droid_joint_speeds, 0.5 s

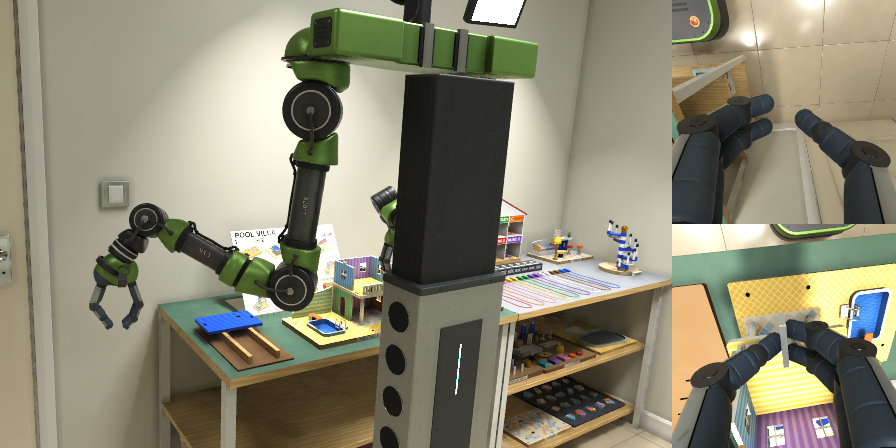R joints 5 -7 124 -36 -110 -108, 392 -289 199, 0 12 -99, 2 99 12, 0, tips 0 -8 145, 12 8 146, -12 7 146. L joints 53 -1 118 -17 -81 -155, 305 572 208, 0 0 -100, 17 99 0, 18, tips 0 18 146, 12 -17 147, -12 -17 147. Torso joints 744. Base. Camera -937 857 680, 81 -56 -19, -56 -83 5

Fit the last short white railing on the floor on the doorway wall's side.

[0.01, 0.00, 0.00, 0.00, 0.00, 0.00, 1.00, 0.000, 0.000, 0.000, 0.000, 0.000, 0.000, 0.000, 0.000, 0.000, 0.00, 0.00, 0.01, 0.00, 0.00, 0.00, 0.86, 0.000, 0.000, 0.000, 0.000, 0.000, 0.000, 0.000, 0.000, 0.000, 0.000, 0.002, 0.144, -0.001]
